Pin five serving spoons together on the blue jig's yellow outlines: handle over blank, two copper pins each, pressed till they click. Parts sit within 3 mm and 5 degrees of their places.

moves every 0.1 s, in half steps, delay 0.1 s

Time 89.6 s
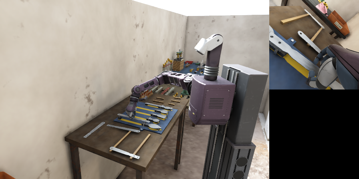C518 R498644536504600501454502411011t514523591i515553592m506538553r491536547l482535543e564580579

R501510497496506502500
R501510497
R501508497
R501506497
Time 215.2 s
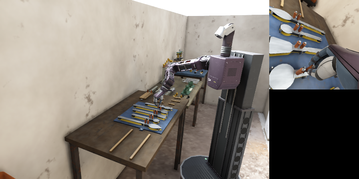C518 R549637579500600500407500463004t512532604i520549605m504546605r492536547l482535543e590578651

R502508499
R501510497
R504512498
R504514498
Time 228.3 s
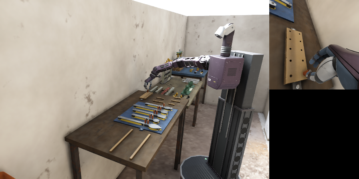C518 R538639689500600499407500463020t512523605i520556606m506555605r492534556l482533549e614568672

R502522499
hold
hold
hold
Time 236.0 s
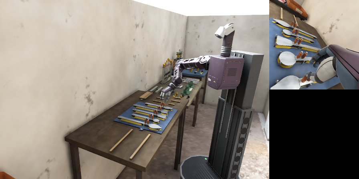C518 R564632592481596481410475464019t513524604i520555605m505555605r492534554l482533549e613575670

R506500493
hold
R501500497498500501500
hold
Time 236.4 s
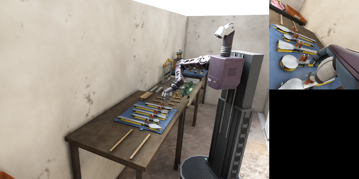C518 R566632590477594476412469465019t513524604i520555605m505555605r492534555l482533550e614576671

hold
hold
Rt503501500i500504501m500501501
Rt523511498i502520501m501512504r500499506l500500501
Rt539527488i502541494m501534503r499505527l500500512
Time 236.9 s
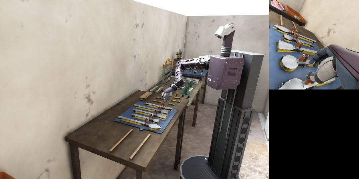C518 R566632590476594476412469465020t513524604i520556605m505556605r492534555l482533550e614576671

Rt538541474i502550483m499555492r495539544l493518534
Rt517547464i501542477m498558477r494577527l485554530
Rt496539469i500523483r495576500l482567507
Rt490523480i500510491l490550488
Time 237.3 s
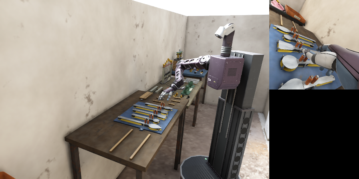C518 R566632590477594476412469465035t559564581i522609592m505612600r487572602l476552585e614576671

Rt497508492i500498502m500503497r500515490l498520488
Rt498498504i498463517m500484512r501495504
Rt498486514i496426502m500436517r503458515l503481511
Rt488477520i495428470m500411486r505422495l510445508
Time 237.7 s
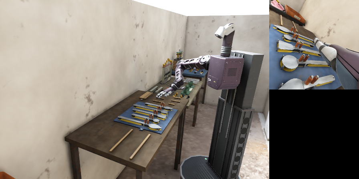C518 R566632590476594476412469465019t552585563i522607593m504623591r486615588l466601574e614576671

Rt479475516i497459455m501430455r505429460l515434480
Rt483483510i499489470m500470455r502461452l511455460
Rt490491504l507485468
Rt497496501i500500495r501500490
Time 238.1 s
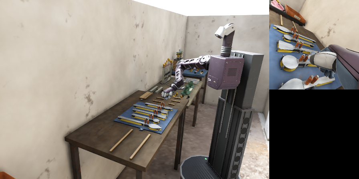C518 R566632590477594476412469465000t532559584i517536558m504533563r491531562l480531561e614576671

Rt499498500m500501495r500500495l501500495
R499510498r500501496l500501497
R500532496t499499500l500501497
R500546496r500500499l500501499
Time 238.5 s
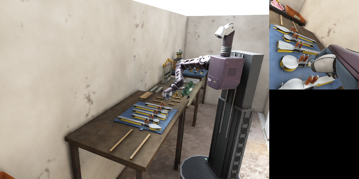C518 R566633590476594476412469465000t529555586i517536553m504534554r492531550l482531547e614576671

R500546496e491520489
R500536496
R500524496
R501518497
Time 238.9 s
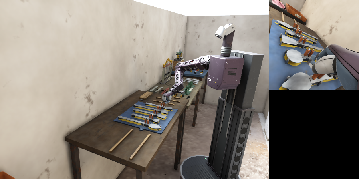C518 R565641590476594475412469465000t529555586i517536553m504534554r492532549l481532546e613580669

R500514500
R500512500
R501510502
R502510504
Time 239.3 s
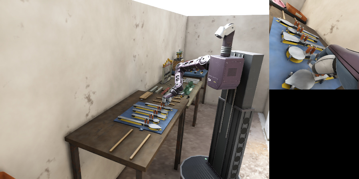C518 R565644590476594475412469465000t529555586i517536553m504534554r492531549l481532546e613582668

R501514502
R500518500
R500522500
R498526501
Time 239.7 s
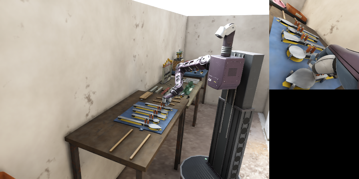C518 R566645590476594476412468465000t529555586i517536553m504534553r492532549l481532546e613582668

R497526499
R500526500
hold
Rm501499502
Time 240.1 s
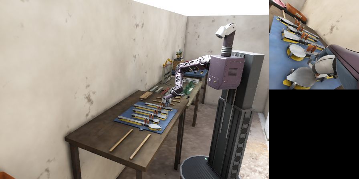C518 R566646590475594476412467465000t529555586i517536553m504534553r492532549l481532546e613583668

hold
Rr499500500
R500522500
R500510500
R498494501
R490480502
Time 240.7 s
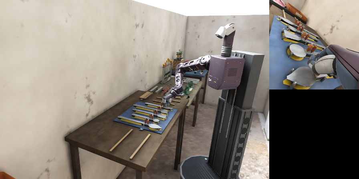C518 R566646590475594476412468465000t529555586i517536553m505534554r491532549l481532546e613583668

R483468505m500500501
R480474509m499500500r501500500
R480488509
R485504506m500501499
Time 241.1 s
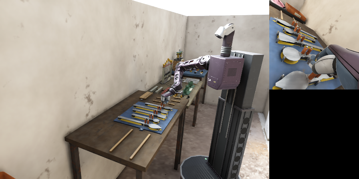C518 R563641592477594476412469465000t529555586i517536553m505533555r492532549l481532546e613580669

R494512502
R499516498
R501514497
R501514497
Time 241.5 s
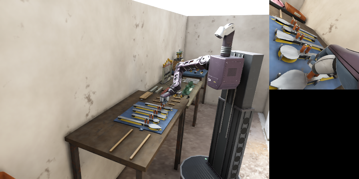C518 R561644593477594475412469465000t529555586i517536553m505534554r492532549l481532546e613580669

R501514497
R502516499
R502522499m500499500
R500526500r499500500
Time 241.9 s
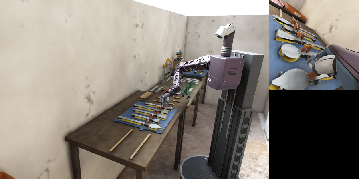C518 R561645592476594476412468465000t529555586i517536553m505534553r492532549l481532546e613581668

R497526499
hold
Rm500499502r500499501
hold
